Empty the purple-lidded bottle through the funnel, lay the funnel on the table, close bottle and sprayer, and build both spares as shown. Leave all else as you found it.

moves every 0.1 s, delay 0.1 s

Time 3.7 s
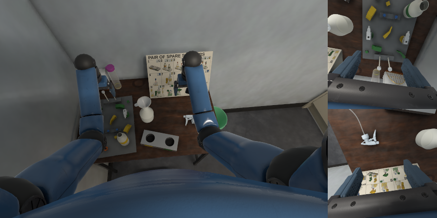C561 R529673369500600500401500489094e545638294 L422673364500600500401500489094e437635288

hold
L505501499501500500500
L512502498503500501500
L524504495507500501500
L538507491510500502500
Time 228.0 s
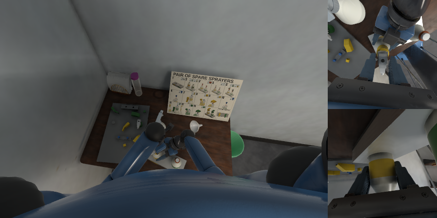C561 R489730299428564474535501406056e555649251 L492697300498600500559501419032e445649238

L500506500500493500468
L500504500
hold
hold
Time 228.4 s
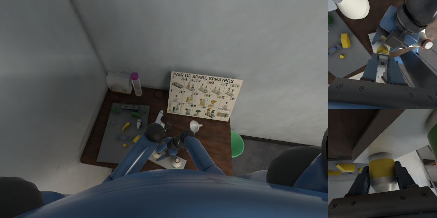C561 R489730299428564474534501406056e555649251 L492699300498600499568501426018e445649237

L500500500500500500500
hold
hold
hold
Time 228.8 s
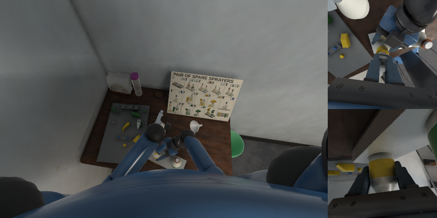C561 R489730299428564474535501406056e555649251 L492699300498600499568501426017e445649237

hold
hold
L500500501
hold
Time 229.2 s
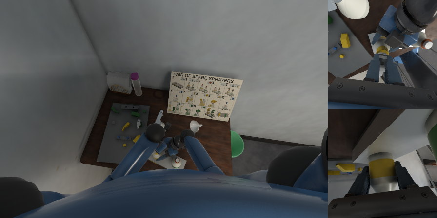C561 R489730299428564474534501406056e555649251 L492699300498600499568501426017e445649237

hold
L500500500500501500500
R500500499501499500500 L500500500500506500500
R500500499501498500500 L500500500500513500500
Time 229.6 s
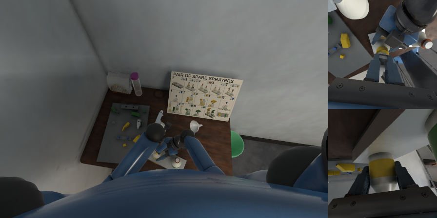C561 R489730299428564474534501406056e555649251 L492699300498600499566501425017e445649238

R500500499500496500500 L500500501500525500500
R500500499501495500500 L500500501499537500500
R500500499501494500500 L499500501499546499500
R500500499501493500500 L499500501499552499500
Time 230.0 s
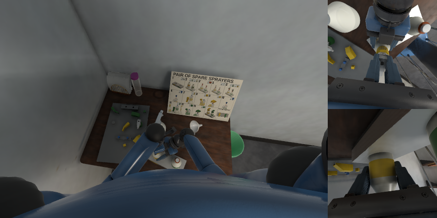C561 R489730299430564470540501408056e554649253 L492699300498600499528500404017e445649238

R500500498501493501500 L499500501499554500500
R500500498502493501500 L500501501500555500500
R501500498502492501500 L500501501500555500500
R501500498502492501500 L499501501499556500500
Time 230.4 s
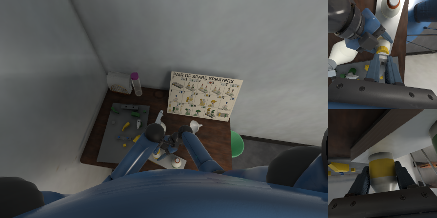C561 R490730299433565463548500413056e553649257 L492699300499600500449499414017e445649237

R500500497501493501500 L499501501499556500500
R500500497501493501500 L499501501500555500500
R500500497501492501500 L500501501500555501500
R500500497501492500500 L500501501500555501500
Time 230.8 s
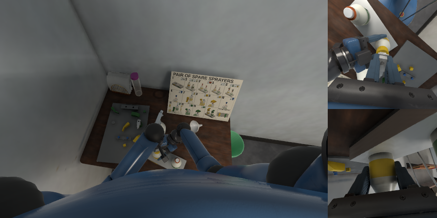C561 R490730299437564457557501418056e551649261 L492699300500600499402499481017e445649237

R500501497501493500500 L499501501500556500500
R500501496501493500500 L499501501500556500500
R500500496500492500500 L500501501501555500500
R500500496500492500500 L500501501501555500500
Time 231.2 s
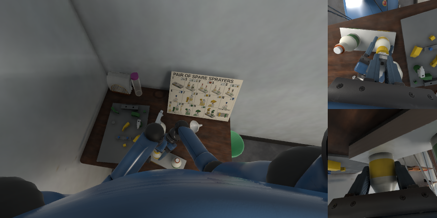C561 R490730299441565451565502424056e549648265 L492700300499600499420500560017e445649237

R500500497500493500500 L500501501501556500500
R500500497500493500500 L501501501501555500500
R500500497500492500500 L501501501501555500500
R500500497499492499500 L501501501501556500500
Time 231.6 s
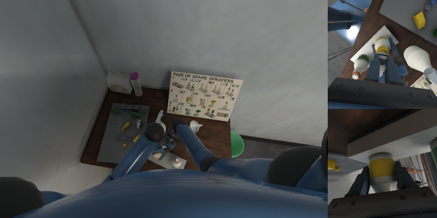C561 R490730299446565446573503431056e548647268 L492700300499600498490502600017e445649238

R500500497499493499500 L501501501501556500500
R501500497499493499500 L501501501501555499500
R501500497499493499500 L500501501501555499500
R500500497499493499500 L500501500501555499500
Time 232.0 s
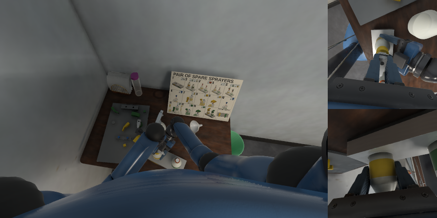C561 R491730298452565441579503439056e546646272 L492700300499600498568502574017e445649238

R500500498499493499500 L500500500501549500500
R501500498499494500500 L501500500501542500500
R501500498499496499500 L501500501501530500500
L500500501501519500500
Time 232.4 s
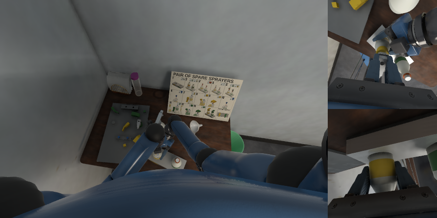C561 R491730298458565436585503447056e543645276 L492700300498600499600502510017e445649238

R501500498500499499500 L500500501501509500500
L500500501501503500500
hold
hold
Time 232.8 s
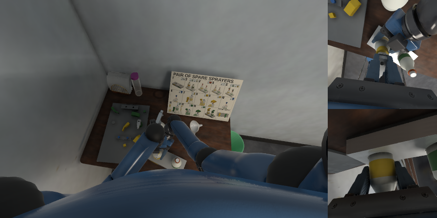C561 R491730298458565436585503447056e543645276 L492700300499600498600501501017e445649238

L500500500501502500500
L500500500501505500500
L500500500501509500500
L500500501501511500500
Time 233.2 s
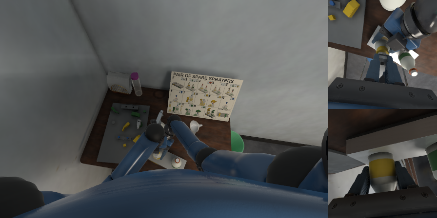C561 R491730298458565437585503447056e543645276 L492700300499600499600501496017e445649237

L500500501501512500500
L500500501501513500500
R501500498 L500500500501514500500
L500500500501513500500
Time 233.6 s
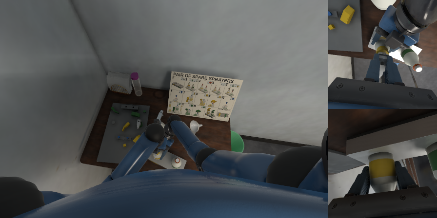C561 R491730298458565437584502446056e543645276 L492700300499600499598501479017e445649237

L500500500501511500500
R500500500500500500500 L500500500500498500500
hold
hold
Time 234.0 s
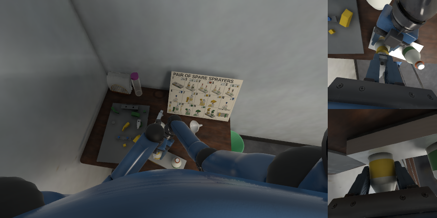C561 R491730298457565437584502446055e543645276 L492700300498600499597501474017e445649237

hold
hold
R500500499500500500517
hold
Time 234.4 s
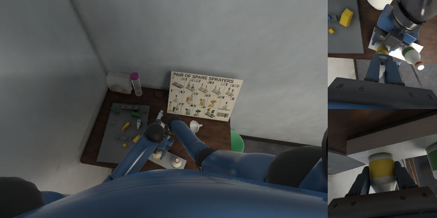C561 R491730298458565437584502446055e543645276 L492700300498600499597501474017e445649237

hold
hold
hold
hold
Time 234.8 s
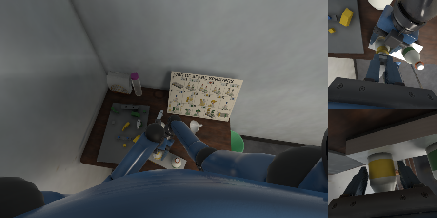C561 R491730298458565437584502446072e543645276 L492700300499600499597501474017e445649237

R500499501
R501497503
R503494506
R507489511
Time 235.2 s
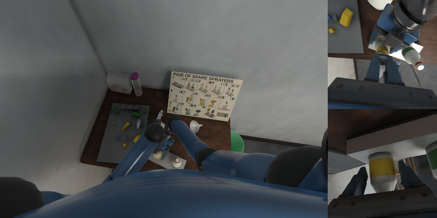C561 R491729299458565437584502446072e543645276 L492700300499600499597501474017e445649238

R509485515
R510484516
R509485515
R507488511 L500500500500503500500
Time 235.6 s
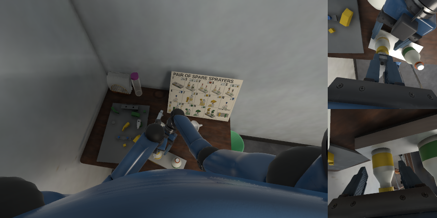C561 R495723305457565437584502446072e545645277 L492700300499600499597501474017e445649237

R504493507 L500500500500506500500
R502497503 L500500499500509500500
L500500499500510500500
L500500499500509500500
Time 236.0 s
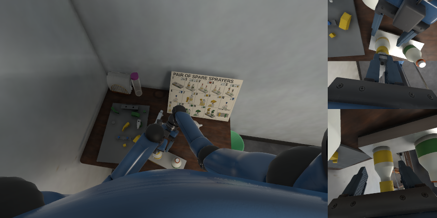C561 R496720308458565437584502446072e545645278 L492700300499600499593501465017e445649237

L500500500500507500500
hold
hold
L500500500499500500515
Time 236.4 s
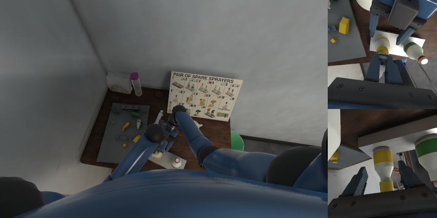C561 R496720308458565437584502446072e545645278 L492700300499600500590501457017e445649237

L500500499499500500513
L500500499
hold
L500499500500500500500
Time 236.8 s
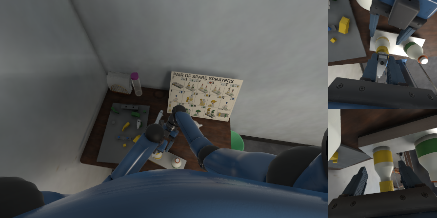C561 R496720308458565437584502446072e545645278 L492700300499600499590501457030e445649237

L500499500
hold
R502499501501502500500 L500498500
R505497502501504499500 L500494500
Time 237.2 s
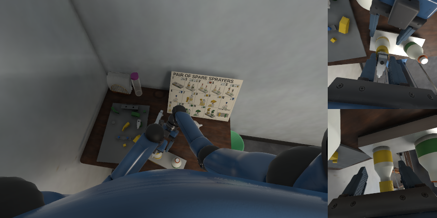C561 R497720308457565437584502446072e545645278 L492700300499600499590501457030e445649237

R512494507502510498500 L500488500501498500500
R521491513503517497500 L500483500502494499500
R529487521503524495500 L501479502503487496500
R536483529504529492500 L500477505505479493500
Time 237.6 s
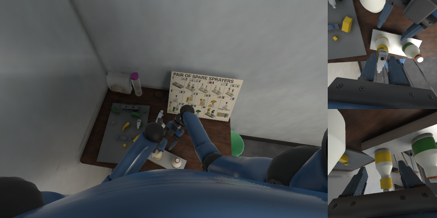C561 R504717312449569449571501430072e550647271 L492694300500600501593500463030e445649237

R541480536504533490500 L499477509507472490500
R542477541503534489500 L498480513507466487500
R542475543502535489500 L496483516506463484500
R543474543502535489500 L495486519504462481500
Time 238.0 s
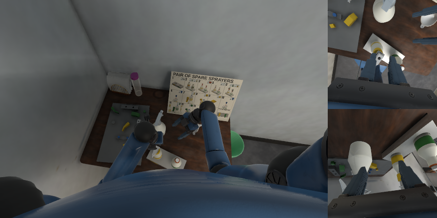C561 R521707329442579481529498404072e554649262 L491685305514598514599485507030e442649233

R545472541501535489500 L494488522502462479500
R546469539500536489500 L493490524501463478500
R547467537500537489500 L491492525500464478500
R547465534499537490500 L490493526499464478500
